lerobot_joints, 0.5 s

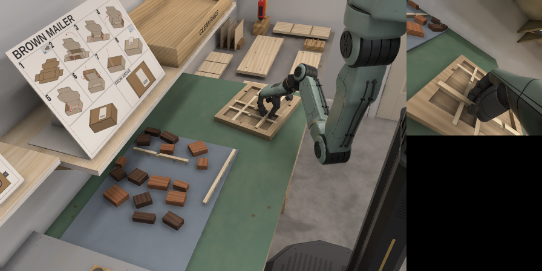R joints 63 3 107 29 -83 -45, 391 -364 38, 4 -1 -100, 97 -25 4, 6, tips 19 44 149, 31 69 150, 8 70 150, -13 51 67. Torso joints 668. Base. Camera 122 996 1050, 30 -71 -64, -93 -36 -3
{"j1.pos": 63.1, "j2.pos": 3.2, "j3.pos": 107.4, "j4.pos": 28.6, "j5.pos": -83.1, "j6.pos": -44.7, "grip.pos": 5, "thumb_x.pos": 19.2, "thumb_y.pos": 43.9, "thumb_z.pos": 148.6, "index_x.pos": 30.8, "index_y.pos": 68.5, "index_z.pos": 150.2, "middle_x.pos": 7.9, "middle_y.pos": 69.9, "middle_z.pos": 149.8, "ring_x.pos": -13.3, "ring_y.pos": 51.3, "ring_z.pos": 67.1, "t1.pos": 667.9, "forward.pos": 0.0, "left.pos": 0.0, "turn_left.pos": 0.0}

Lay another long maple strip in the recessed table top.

{"j1.pos": 62.6, "j2.pos": 3.1, "j3.pos": 107.2, "j4.pos": 28.3, "j5.pos": -82.6, "j6.pos": -44.5, "grip.pos": 0, "thumb_x.pos": 23.8, "thumb_y.pos": 66.6, "thumb_z.pos": 140.6, "index_x.pos": 29.0, "index_y.pos": 55.8, "index_z.pos": 145.3, "middle_x.pos": 7.4, "middle_y.pos": 59.7, "middle_z.pos": 145.0, "ring_x.pos": -13.3, "ring_y.pos": 50.5, "ring_z.pos": 67.7, "t1.pos": 667.9, "forward.pos": -0.1, "left.pos": 0.0, "turn_left.pos": 0.0}
